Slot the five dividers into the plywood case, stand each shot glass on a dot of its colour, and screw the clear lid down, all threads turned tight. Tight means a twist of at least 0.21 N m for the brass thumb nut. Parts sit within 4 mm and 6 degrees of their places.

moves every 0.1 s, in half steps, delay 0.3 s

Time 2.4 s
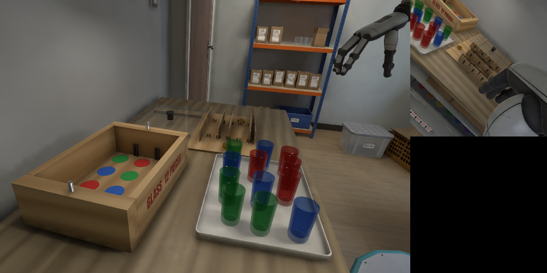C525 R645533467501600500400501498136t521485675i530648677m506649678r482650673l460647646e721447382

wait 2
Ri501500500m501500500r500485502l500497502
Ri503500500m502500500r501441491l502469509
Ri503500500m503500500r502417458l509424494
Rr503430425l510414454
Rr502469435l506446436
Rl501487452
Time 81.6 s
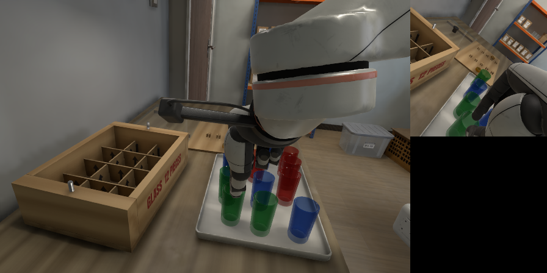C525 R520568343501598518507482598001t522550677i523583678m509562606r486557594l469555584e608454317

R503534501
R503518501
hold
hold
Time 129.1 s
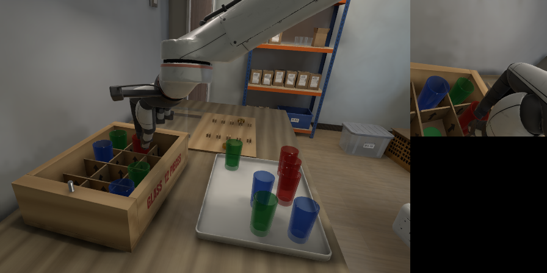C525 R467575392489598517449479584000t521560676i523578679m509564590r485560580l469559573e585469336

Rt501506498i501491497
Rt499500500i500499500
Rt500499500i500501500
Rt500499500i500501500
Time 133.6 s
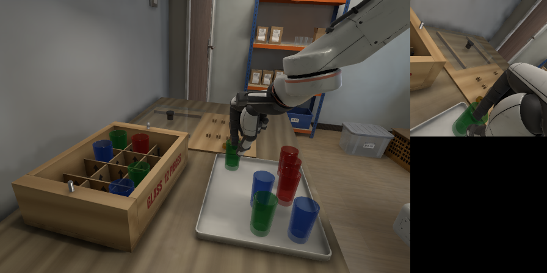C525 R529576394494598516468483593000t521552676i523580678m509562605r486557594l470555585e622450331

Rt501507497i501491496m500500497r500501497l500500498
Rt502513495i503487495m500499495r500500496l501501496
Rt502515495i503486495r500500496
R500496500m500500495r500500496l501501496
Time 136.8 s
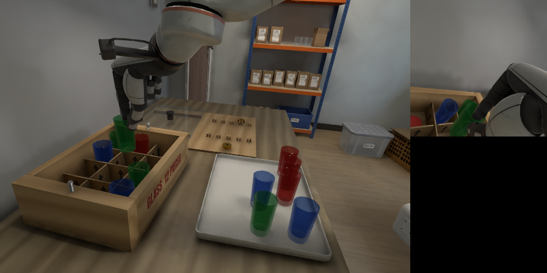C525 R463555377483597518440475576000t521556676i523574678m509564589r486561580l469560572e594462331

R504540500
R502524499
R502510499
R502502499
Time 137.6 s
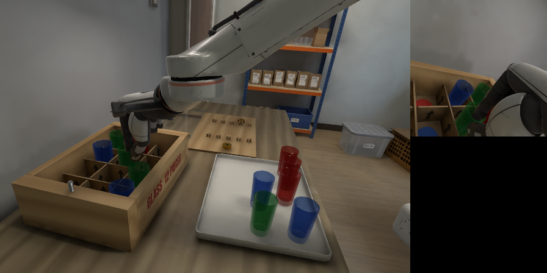C525 R464574378481597518440474576000t521556676i523574678m509564589r486561579l469560572e587466332

Rt500499500i500501500
Rt500499500
Rt500498500i499501500
Rt500498500i499502500
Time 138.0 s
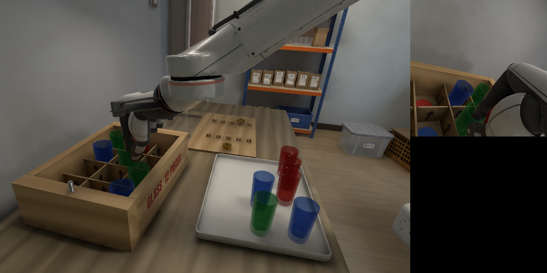C525 R464574378481597518440474576000t521555676i524575679m509564589r486561579l469560572e587466332

Rt500497500i499504500
Rt500497500
Rt500499500i499505500m500498504r500498503l501498503
Rm500499506r500499505l500498505
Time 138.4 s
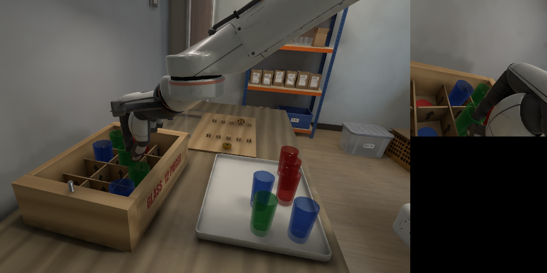C525 R464574378481597518440474576000t521553676i523576679m509564589r486561579l469560572e587466332

R503494501t501501500m500499511r500496507l501497508
R503472501i500501500m500499509r500498508
R506448500500502500500m500501506r500500505l500500504
R527432504497508499500m500500503r500501505l500500502
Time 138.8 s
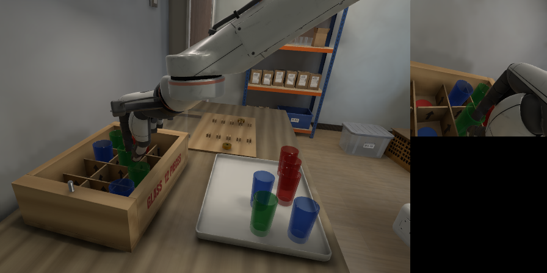C525 R464574378481597518440474576000t521551676i523581678m509563593r486559582l469558575e587466332

R552436512495512498500t500499501i500501500m500500503r500500503l500500502
R580460518493518498500t500499500r500500503l501500502
R599488521490524497500t500499500m499500503r500499502l501500502
R606500523490526497500
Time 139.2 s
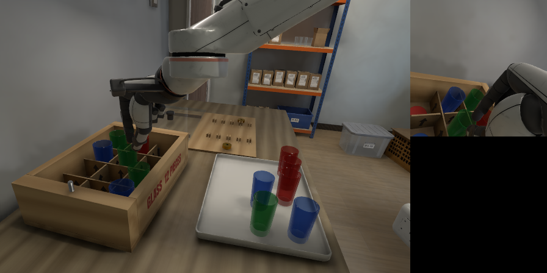C525 R466565378481597518442474578000t521551676i523582678m509563602r486558590l469557581e592463331

R607500525490526496500m500500501l501499501
R607502525490526496500
R608502524490526496500
R608502524491526495500
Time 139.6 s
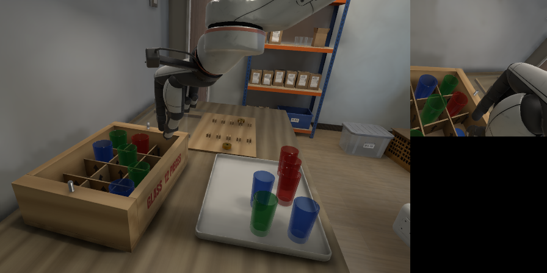C525 R486560382484598515455480587001t521550676i523583678m509562605r486557594l470556584e605455331

R608502524491528493500
R606502523491526493500
R606502523493526492500
R607502525493528492500
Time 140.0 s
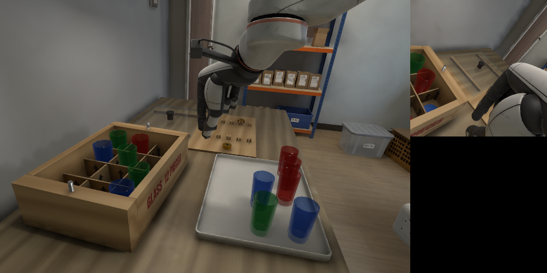C525 R509560387488599510473487595001t521550676i523583678m509562605r486557594l470555584e619450330

R607502525493528492500
R608502524493526492500
R606502523495526493500
R606506523494528491500
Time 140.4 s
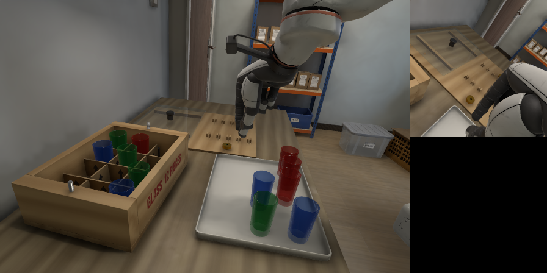C525 R532560392492600506492494599001t521550676i523583678m509562605r486557594l470555584e630448328

R597512522494526491500
R569528516495518493500
R536540509
R514530503500504496500
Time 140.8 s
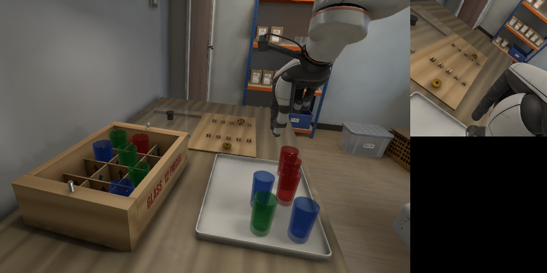C525 R552561396496600502509498600001t521550676i523583678m509562605r486557594l470555584e641447325

hold
hold
hold
R501518502
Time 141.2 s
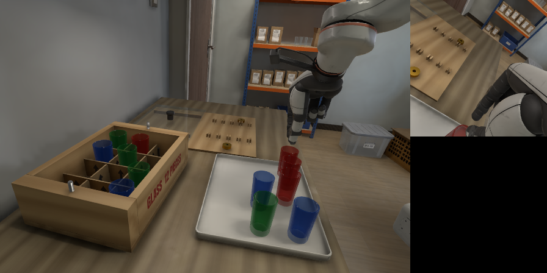C525 R565567398499600499519501598001t521550676i523583678m509562605r486557594l470555584e641447325

R501536504
R501542504
R500534500
R500520500
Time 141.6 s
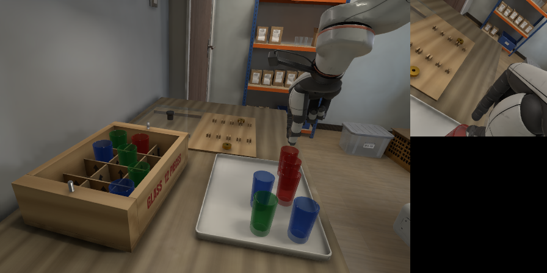C525 R565569398500600500520500598001t521550676i523583678m509562605r486557594l470555584e640447326

R500506500
hold
hold
Rt500505500i500494500
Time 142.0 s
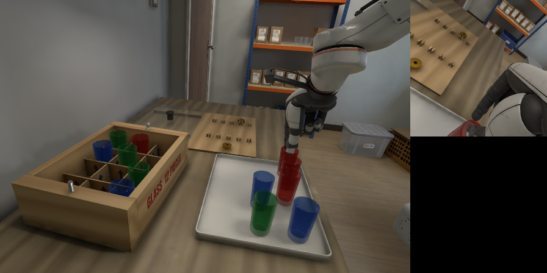C525 R565576399500600500520500598001t521550676i523583678m509562605r486557594l470555584e635448328

hold
Ri501494500
Rt500504500i501495500
R500486500t500502499i501496499
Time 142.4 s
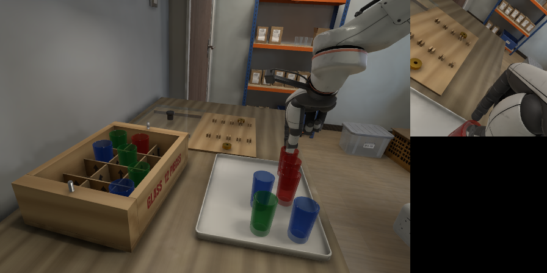C525 R565576399500600500520500598000t521552677i523580679m509562605r486557594l470555584e635448328

R500462500t500507498i501492497m500500497r500501497l500500498
R500432500t501512496i502488495m500499495r500500496l501500496
R502408499t501509497i501493497r500500496
R490400497500498500500t501507498i501494498m500500495r500500496l501501496
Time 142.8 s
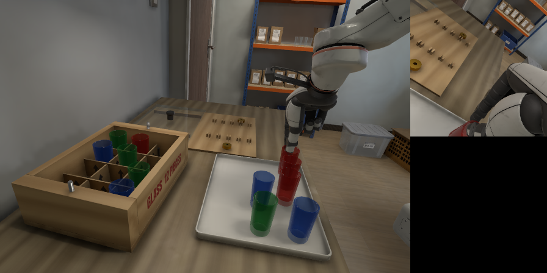C525 R565574399500600500520500598000t521554677i523576679m509562605r486557594l470555584e636447328

R471406492500492500500t501508497i501492497m500500495r500500496l501501496
R444432488497486499500t502509497i502490496r500501496
R414466484497480499500t502510497i502488496m500500496r500501496l500501497
R398492480497476499500t502512496i502488495m500500496r499501496l500501497
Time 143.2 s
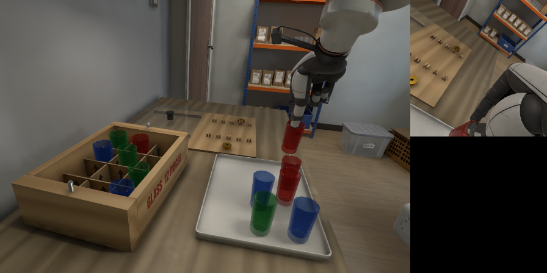C525 R564557399499600501520500598000t521555676i523576678m509561600r486557589l470556580e646447323

R392498478497476499500t502513496i502486495m500500496r499501496l500501497
R393498480498476501500m500501496r499501497l500501497
R393500480498474501500r500502498l500501498
R393500480497474503500m500501497r500502498l500501499
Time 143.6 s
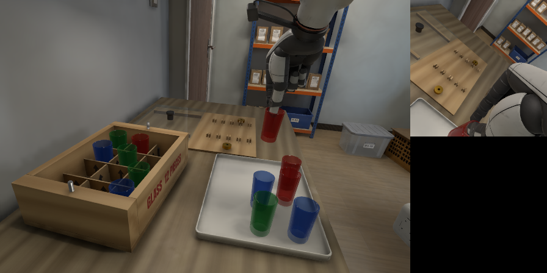C525 R545548395501600499504501600000t521556676i523575678m509562593r486558583l470558575e640447325

R395498479497474503500
R395496479497474503500m500501499r499502499
R393498480497476503500
R394498482497476503500
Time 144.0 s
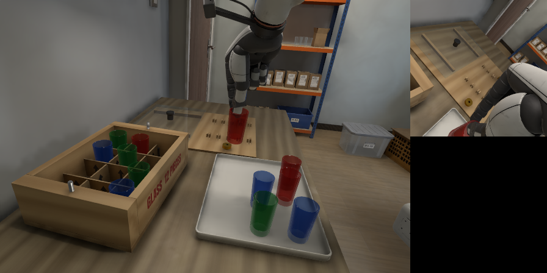C525 R521548390503600498485502599000t521556676i523575678m509563590r486560580l469559573e625449330

R395498479497474503500
R395498479498474505500
R396498481498476505500
R409504482498478505500
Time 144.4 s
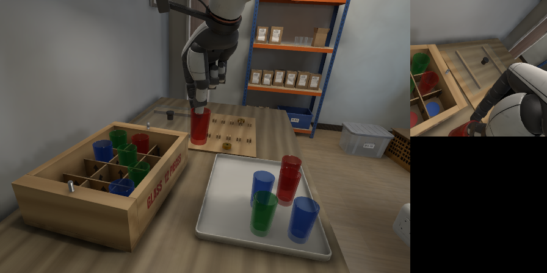C525 R497548386504600496467505594000t521556676i523575678m509564589r485561580l469559573e610454333

R432514486500484504500
R461516494500490504500
R484508498
hold
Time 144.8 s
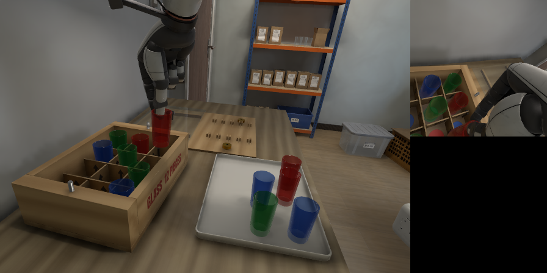C525 R478549382504600496453506588000t521556676i523575678m509564589r485561580l469559573e595461335

hold
hold
R501516502496500495500
R499538503494500490500
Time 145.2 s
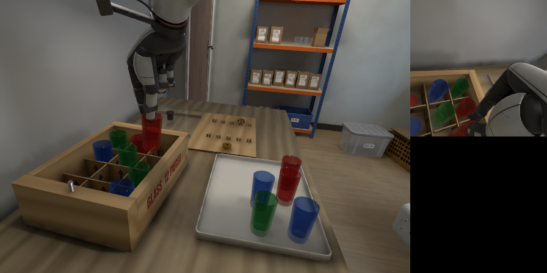C525 R473551381503600496449505586000t521556676i523575678m509564589r485561580l469559573e592464336

R497562503
R500570500
R504572499
R502562499
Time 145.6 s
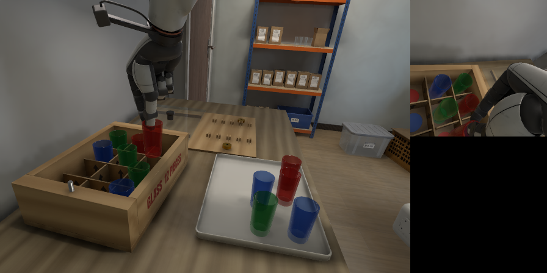C525 R472557381507599493449510585000t521556676i523575678m509564589r485561580l469559573e589466337

R500544500
R502526499500500500500
R504512499
hold
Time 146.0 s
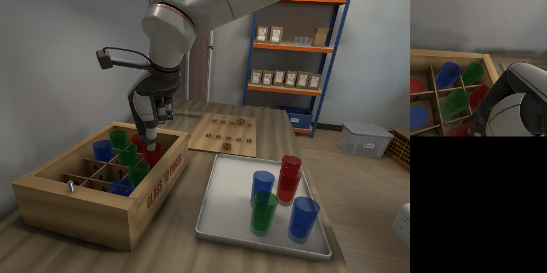C525 R472572381507599493449510585000t521556676i523575678m509564589r485561580l469559573e585469338

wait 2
Rt501507498i501493498
Rt501500500i500499500
R503500501t500499500i500501500
Rt500498500i500501500
Rt500498500i500502500
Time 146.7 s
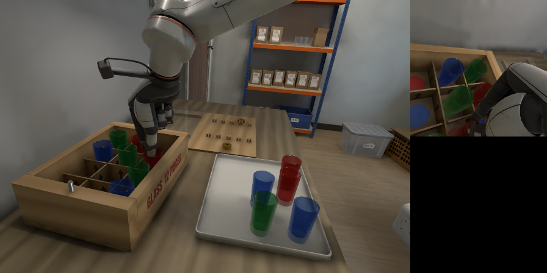C525 R473575381508599493449510585000t521556676i523575678m509564589r485561580l469559573e584470338

Rt500498500i499503500
Rt500498500
Ri499504500m500499502r500499501l500499501
Rm500497505r500499502l501497504
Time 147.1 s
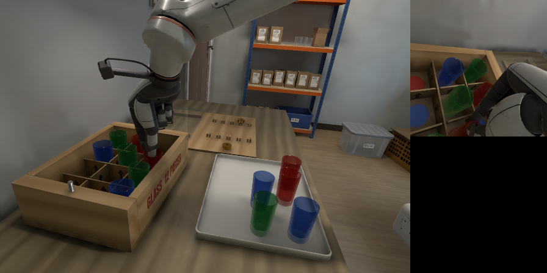C525 R473575381508599493449510585000t521553676i523577678m509564589r485561580l469559573e584470338

Rm500496507r500497508l501497508
R502482499i500502500m500499510r501499506l500500506
R502458499r500499504l501500503
R512438491501502502500m500500505r500500503l501500502
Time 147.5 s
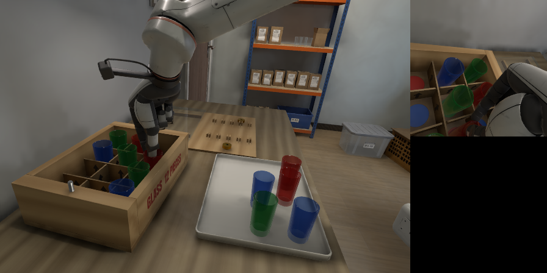C525 R473575381508599493449510585000t521551676i523580678m509563592r486560581l469558574e584470338

R532432479503504501500m499500503l501500502
R555444461507508502500t500499500i499501500m499500503r500500503l500500502
R576472446510510503500r500500503l500500502
R588496439510512503500i500501500m500501502r500500503l500500502
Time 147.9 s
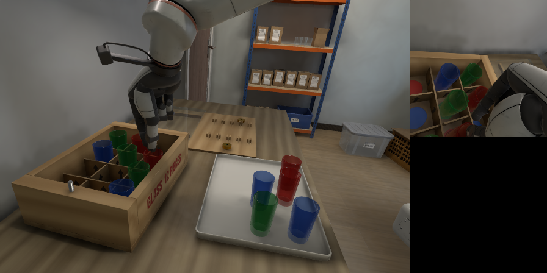C525 R473567381507599493449510586000t521551676i523582678m509561602r486558588l469556580e586468337

R592502438509512501500l501500502
R592502438509512501500r500499502l501499501
R592502438510512503500l501499501
R590502439510512503500
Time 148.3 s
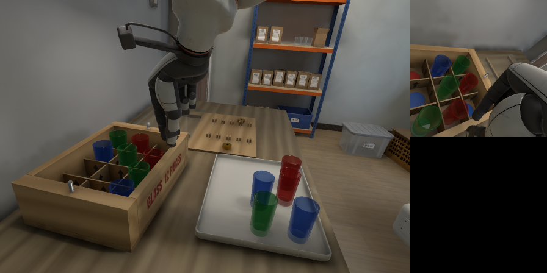C525 R488560371503600499456503590001t521550676i522583678m509561605r486558592l469556583e601457330

R592502438509512501500
R592502438509512501500
R592502438508514503500
R591506436508512503500
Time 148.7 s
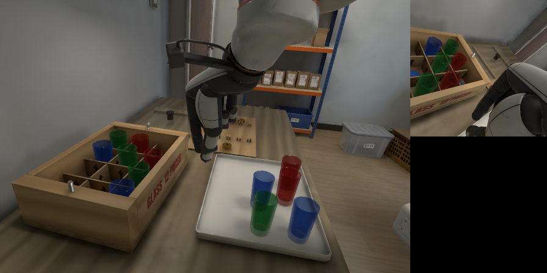C525 R507560357499600506464494593001t521550676i523583678m509562605r486557594l470555585e617451324

R588510439507512502500
R571522452504510500500
R543538472502506499500
R519538488
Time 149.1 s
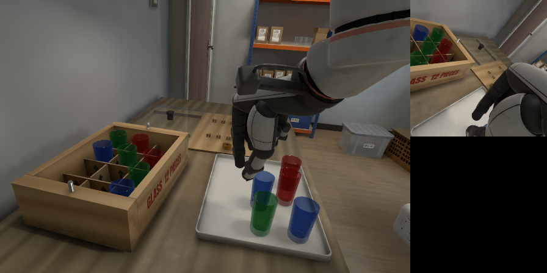C525 R524560345496599513472486595001t521550676i523583678m509562605r486557594l470555585e630448322

hold
hold
R503500501
hold
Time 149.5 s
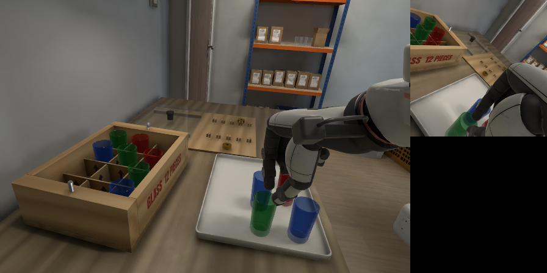C525 R537567337495598518478482596001t521550676i523583678m509562605r486557594l470555585e631448321

R501510502
R501526502
R501538502
R501540502
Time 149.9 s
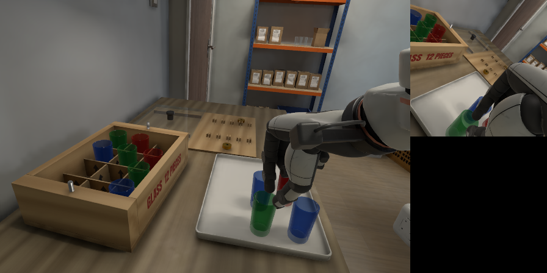C525 R537567336496598517478483596001t521550676i523583678m509562605r486557594l470555585e631448321

R501528502
R500512500
hold
R503498501
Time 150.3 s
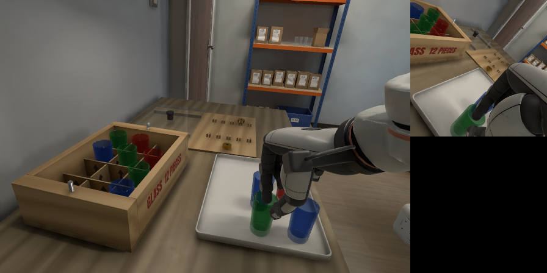C525 R537575337496598517478483596001t521550676i523583678m509562605r486557594l470555585e626449319

hold
Rt500504500i500495500
hold
Rt500504500i500495500
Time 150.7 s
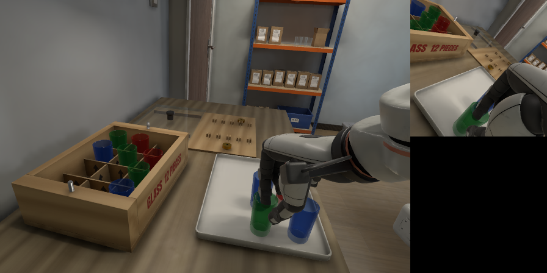C525 R537576337496599517478483596001t521550676i523583678m509562605r486557594l470555585e625449319

Rt500504500i501495500
Ri501495500
Rt500504500i500498500
Rt500503499i500496498
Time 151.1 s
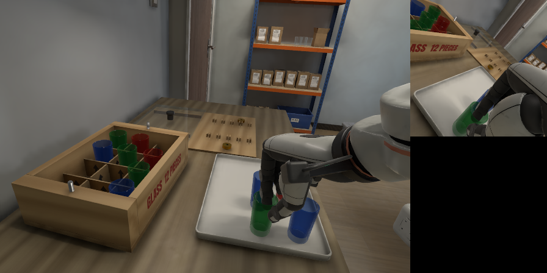C525 R537576337496599517478483596000t521554676i523579678m509562605r486557594l470555585e625449319

Rt501508497i501490496m500500496r500501496l500501497
Rt502513495i503485494r500500496l501500496
Rt502514495i503485495m500500495r500500496l501501496
R500484500m500500495r500500496l501501496
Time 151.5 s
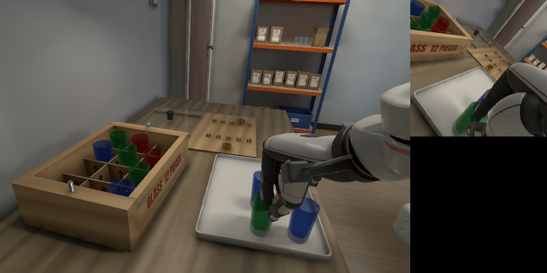C525 R537576337496599517478483596000t521556677i523577679m509562605r486557594l470555585e625449319

R500458500i502486495r500500496
R503430501m500500496r500501496l500501497
R503406501m500500496r500501496l500501497
R488400503500498500500
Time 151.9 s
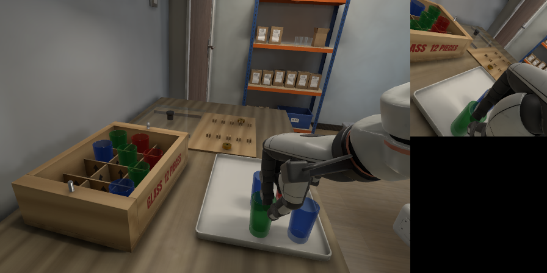C525 R537575337496599517478483596000t521557676i524575678m509562599r486557589l470556580e626449319

R465408505500492500500m500500496r499501496l500501497
R437436510502484499500m500500496l500501497
R411470514502478499500
R393494517501474502500m500501497r500502498l500501498
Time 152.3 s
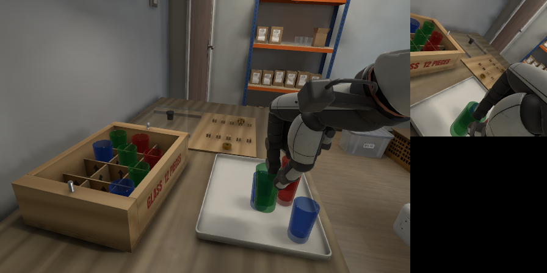C525 R536557337495599516477483596000t521557676i524575678m509562594r486558584l470558576e637447323

R390500516501472504500
R390500516501470504500
R392500515500472504500
R392498515500472506500
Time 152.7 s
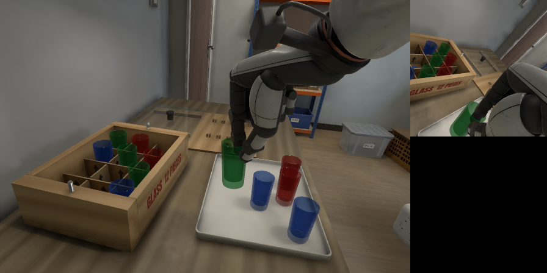C525 R518548339494599516463483591000t521557676i524575678m509563590r486559581l469559573e631448322

R392498515503472507500
R392498515503472507500
R390498516500470506500
R391498517500470506500
